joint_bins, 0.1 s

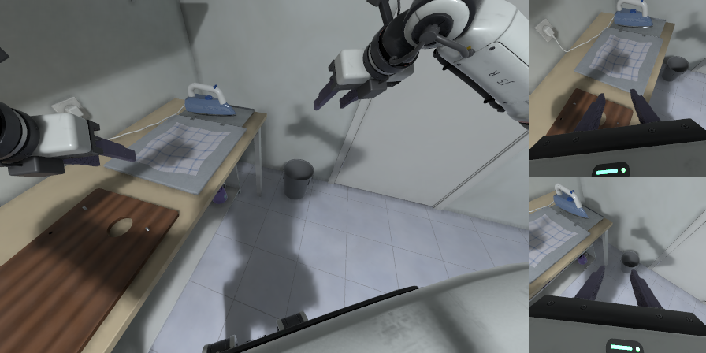R joints 85 63 -57 120 -115 93 55, 536 -303 294, 68 -6 -73, -10 -100 0, 60. L joints 79 54 -56 128 -118 96 61, 505 216 253, 65 -3 -76, -5 -100 0, 60. Torso joints 270. Base. Head -15 47. Camera 148 -21 498, 66 -18 -73, -26 -97 0

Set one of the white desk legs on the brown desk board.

128 128 128 128 128 128 128 120 128 128 128 128 128 128 128 119 128 128 128 128 128 128
